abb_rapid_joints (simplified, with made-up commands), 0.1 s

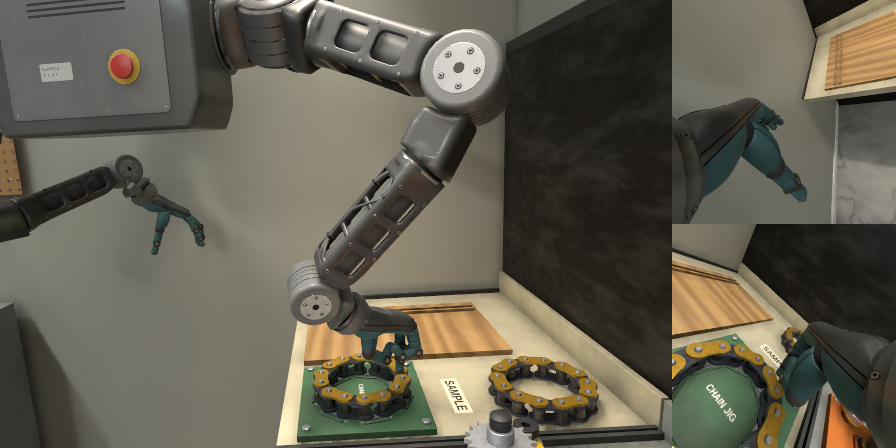R joints -56 62 -45 115 -48 -88 157, 3 -428 77, 13 -21 -97, 50 -83 25, 0, tips 21 44 81, 17 48 125, 6 44 74, -10 40 66. L joints -17 21 -17 130 27 -71 -18, 352 121 209, -1 -1 -100, -71 71 0, 96, tips 15 12 123, 21 -106 124, 4 -106 125, -13 -107 122. Torso joints 608. Base. Camera -713 -439 456, 97 14 -18, 14 -99 -5
T_ROB_R: MoveAbsJ [-56.4,62.0,-45.1,114.8,-48.1,-88.1,157.2], v10, fine, tool0;
T_ROB_R: g_MoveTo 0.0;
T_ROB_R: Set_thumb [21.3,43.9,80.6];
T_ROB_R: Set_index [17.2,47.9,124.5];
T_ROB_R: Set_middle [6.0,43.6,74.3];
T_ROB_R: Set_ring [-9.8,40.4,66.5];
T_ROB_L: MoveAbsJ [-16.8,21.4,-16.7,130.3,26.8,-71.4,-17.5], v10, fine, tool0;
T_ROB_L: g_MoveTo 96.0;
T_ROB_L: Set_thumb [15.1,12.0,123.1];
T_ROB_L: Set_index [21.1,-105.7,124.2];
T_ROB_L: Set_middle [4.0,-106.2,125.3];
T_ROB_L: Set_ring [-12.5,-106.9,121.5];
Set_torso [608.4];
Set_base [0.0,0.0,0.0];

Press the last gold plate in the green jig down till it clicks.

T_ROB_R: MoveAbsJ [-56.3,64.2,-45.7,116.8,-46.7,-88.6,157.7], v100, fine, tool0;
T_ROB_R: Set_thumb [21.2,44.0,80.6];
T_ROB_R: Set_index [17.1,48.1,124.6];
T_ROB_R: Set_middle [5.8,43.4,74.6];
T_ROB_R: Set_ring [-9.6,40.3,67.0];
T_ROB_L: MoveAbsJ [-16.8,21.4,-16.8,130.2,26.8,-71.3,-17.5], v10, fine, tool0;
T_ROB_L: Set_thumb [15.0,12.0,123.1];
T_ROB_L: Set_index [21.1,-105.6,124.2];
T_ROB_L: Set_ring [-12.6,-106.9,121.5];
Set_base [0.0,-0.1,0.0];
